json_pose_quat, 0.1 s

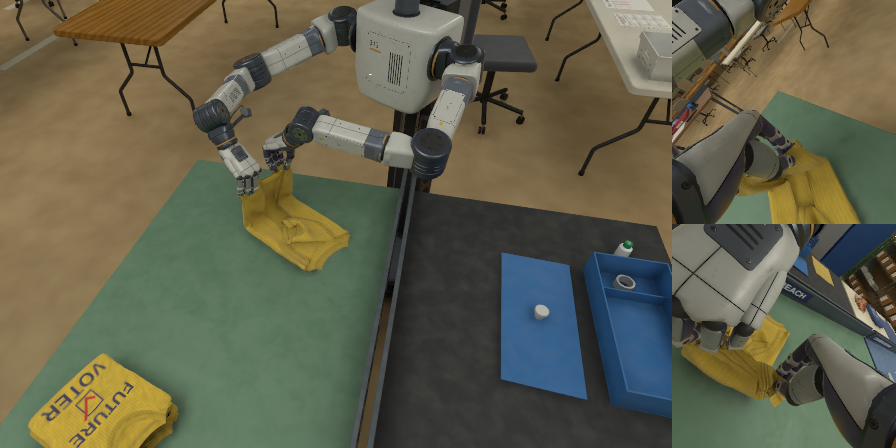R 647 -75 963, 4 -6 -100, -5 100 -6, 2, tips 15 34 124, 21 51 126, 4 51 126, -13 47 122, -28 49 109. L 509 -85 963, 1 -6 -100, -6 100 -6, 2, tips 16 -35 125, 21 -52 126, 7 -51 125, -13 -48 122, -28 -49 109. Camera 1187 727 1769, -52 -46 -71, -66 75 0
{"right": {"position": [0.647, -0.075, 0.963], "rotation": [0.020, -0.026, 0.999, -0.029], "gripper": 0.002, "thumb": [0.015, 0.034, 0.124], "index": [0.021, 0.051, 0.126], "middle": [0.004, 0.051, 0.126], "ring": [-0.013, 0.047, 0.122], "little": [-0.028, 0.049, 0.109]}, "left": {"position": [0.509, -0.085, 0.963], "rotation": [0.003, -0.028, 0.999, -0.028], "gripper": 0.002, "thumb": [0.016, -0.035, 0.125], "index": [0.021, -0.052, 0.126], "middle": [0.007, -0.051, 0.125], "ring": [-0.013, -0.048, 0.122], "little": [-0.028, -0.049, 0.109]}}

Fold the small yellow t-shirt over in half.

{"right": {"position": [0.647, -0.034, 0.961], "rotation": [0.036, -0.031, 0.998, -0.049], "gripper": 0.000, "thumb": [0.021, 0.077, 0.100], "index": [0.018, 0.024, 0.112], "middle": [0.005, 0.037, 0.119]}, "left": {"position": [0.510, -0.045, 0.962], "rotation": [0.000, -0.028, 0.999, -0.046], "gripper": 0.000, "thumb": [0.021, -0.079, 0.100], "index": [0.019, -0.027, 0.113], "middle": [0.005, -0.039, 0.119], "ring": [-0.013, -0.047, 0.122]}}
